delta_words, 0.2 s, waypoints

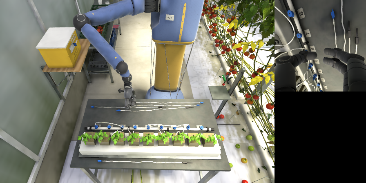R -99 1138 800, 4 95 -32, 33 29 90, 17, tips 0 -21 158, 15 19 160, -15 19 160. Base. Camera 2056, -3 77 64, 100 4 0

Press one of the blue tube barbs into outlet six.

R left 33 down 9 away 17 tipaway 7 ccw 6 tipleft 3 open 1t500500500i500500500m500500500 B500500500
